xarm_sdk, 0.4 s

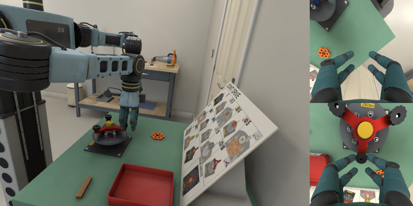R 440 -30 96, 0 0 -100, -19 98 0, 23, tips 19 -19 131, 19 20 131, -19 17 131, -19 -17 131. L 366 178 141, 0 0 -100, -75 66 0, 33, tips 19 24 131, 19 -24 131, -19 -24 131, -19 24 131. Base. Camera 647 -584 403, -20 92 -34, 97 24 9
right.set_servo_cartesian([439.9, -30.3, 96.3, -179.9, 0.0, -168.9])
right.set_gripper_position(172)
right.move_thumb(18.6, -19.2, 130.8)
right.move_index(18.6, 19.6, 131.4)
right.move_middle(-18.6, 16.6, 130.7)
right.move_ring(-18.6, -16.7, 130.7)
left.set_servo_cartesian([366.3, 177.8, 141.4, 179.9, -0.1, -131.6])
left.set_gripper_position(248)
left.move_thumb(18.6, 24.4, 131.3)
left.move_index(18.6, -24.4, 131.1)
left.move_middle(-18.6, -24.4, 131.2)
left.move_ring(-18.6, 24.5, 131.1)
base.move(0.0, 0.0, 0.0)

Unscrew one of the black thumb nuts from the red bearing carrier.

right.set_servo_cartesian([441.3, -33.8, 96.3, -179.9, 0.0, -179.2])
right.set_gripper_position(31)
right.move_thumb(18.6, 0.1, 122.7)
right.move_index(18.6, -11.0, 116.0)
right.move_middle(-18.6, -11.3, 117.0)
right.move_ring(-18.6, 11.2, 117.0)
left.set_servo_cartesian([366.4, 177.7, 141.4, 179.9, -0.1, -131.6])
left.move_thumb(18.6, 24.7, 131.3)
left.move_index(18.6, -24.6, 131.4)
left.move_middle(-18.6, -24.6, 131.4)
left.move_ring(-18.6, 24.6, 131.4)
base.move(0.1, -0.1, 0.0)
